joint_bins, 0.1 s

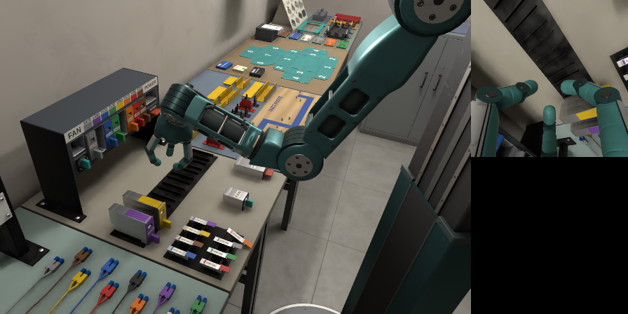R joints 16 17 95 -43 -87 -107, 498 -207 131, 20 -14 -97, 5 99 -13, 37, tips 0 -27 152, 23 13 152, -23 13 152. Torso joints 811. Base. Camera 395 551 684, -8 -81 -58, -100 4 7

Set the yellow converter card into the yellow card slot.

119 128 127 129 122 130 64 128 128 128 128 128 128 128 128 128 128 128 128 128
